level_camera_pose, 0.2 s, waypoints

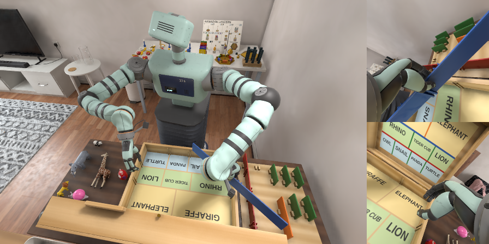R -197 623 369, 27 96 -8, -17 -4 -99, 30, tips 13 18 104, 20 60 105, 5 60 105. L 185 659 324, 4 100 1, -78 4 -62, 1, tips 13 -33 104, 20 -47 105, 6 -46 106. Base. Camera 818, -1 71 70, 100 1 0
R451656342527596492483496401030t500500500i500500500m500500500 L546665331504600501422504438001t500500500i500500500m500500500 B500500500

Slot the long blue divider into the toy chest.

L537665332504600502432504426000t502484493i498508497m499508496
